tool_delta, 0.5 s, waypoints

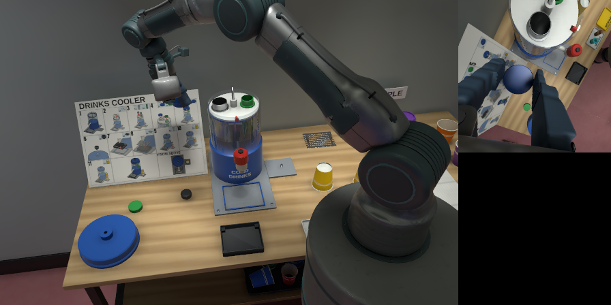R -168 611 981, 33 94 7, 30 -4 -95, 52. Base. Camera 936, -4 64 77, 100 6 0

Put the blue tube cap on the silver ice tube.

R574500516481498549490 B500500500
